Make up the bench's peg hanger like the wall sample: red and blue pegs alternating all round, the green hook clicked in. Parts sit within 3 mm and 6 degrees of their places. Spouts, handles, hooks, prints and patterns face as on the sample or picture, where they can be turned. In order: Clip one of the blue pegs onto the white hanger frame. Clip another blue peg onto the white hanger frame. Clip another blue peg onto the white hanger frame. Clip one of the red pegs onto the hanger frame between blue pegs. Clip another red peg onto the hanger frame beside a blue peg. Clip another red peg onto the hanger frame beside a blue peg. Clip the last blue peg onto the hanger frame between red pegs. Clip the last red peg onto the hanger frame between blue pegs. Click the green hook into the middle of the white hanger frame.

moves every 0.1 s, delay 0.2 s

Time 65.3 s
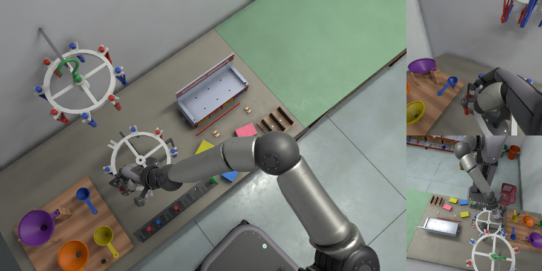C573 R438728278450575457435501576012t513522605i513557605m506537561r492534555e535650285

R524502465500521500500
R525510464501523499500
R524518463501524499500
R523523464501524499500
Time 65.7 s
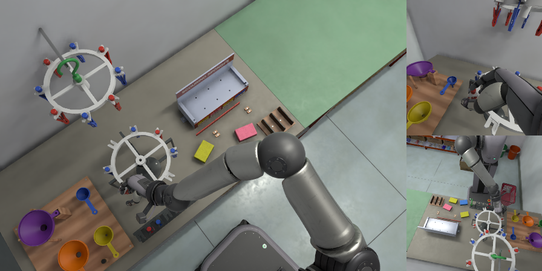C573 R444726269443575468452501587012t513522605i513557605m506537562r492534555e534646282

R523526465501523499500
R522526467501523500500
R519525470501521500500
R515523474501518500500
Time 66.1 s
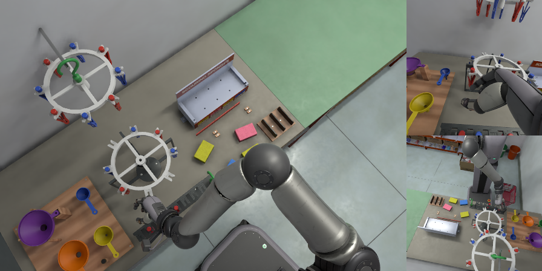C573 R452734258437576485477500597012t513522605i513557605m506537562r492534555e524651276

R510524481500513500500
R505525487500509500500
R501523493
R498519497
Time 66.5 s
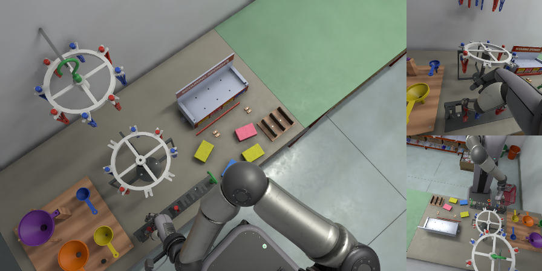C573 R456742250435576498497500600012t513522605i513557605m506537562r492534555e516659270

R498512499
hold
hold
hold
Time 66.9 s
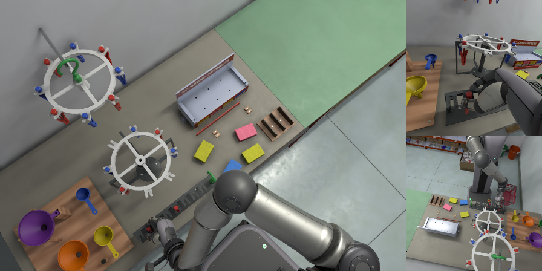C573 R456748249435576500500500600012t513522605i513557605m506537562r492534555e514663268

hold
Rt500505500i500496500
hold
Ri500496500
Rt500505500i500501500
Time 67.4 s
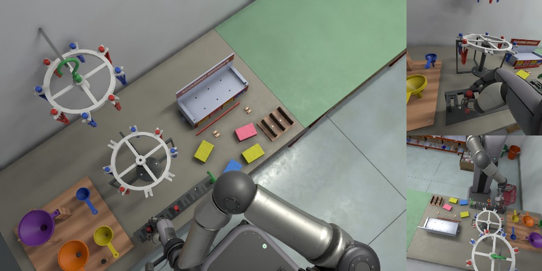C573 R456748249435576500499500600008t513525605i513555605m506537562r492534555e514663268

Rt499501500i500498500
Rt500504499i501495499m500500499r500500499
Rm500500498r500500498
Rm500500497
Rr500500498
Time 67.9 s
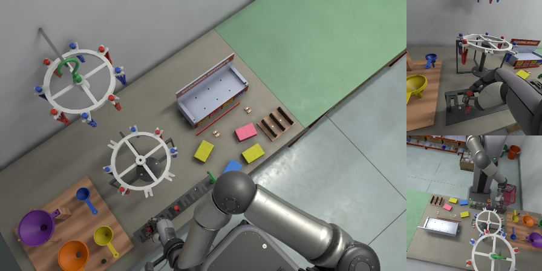C573 R456748249435576500499500600005t513527605i513554605m506537561r492534554e514663268

Rm500500498r500500498
hold
hold
hold
R500500500
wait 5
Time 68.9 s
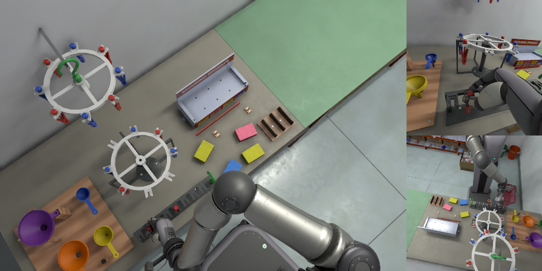C573 R456748250435576500499500600004t514528604i513553605m506537558r492534552e514663268

R501496499
R502494498
R507493493
R511494487t500503499i500497499m500500499r500501499
R513493482
R513490482500499499500
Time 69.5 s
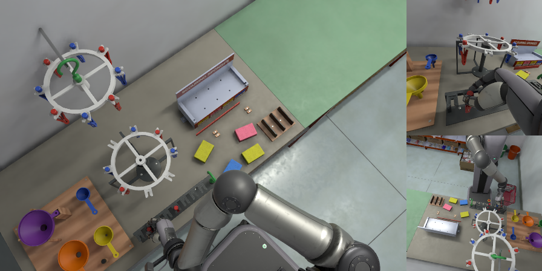C573 R457747249435576500499500600003t513529604i513552605m506537558r492534552e514662268

R510480486500497499500
R506468492500495500500
R503457498500493500500
R501451501500491500500
